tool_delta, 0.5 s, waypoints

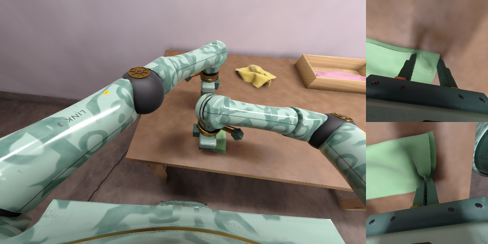R 78 466 205, 1 100 3, -11 3 -99, 3. L 97 455 411, 0 100 -4, 10 4 99, 46. Base. Camera 481, 0 84 54, 100 0 0

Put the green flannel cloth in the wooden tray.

R500501501500500500501 L500500502
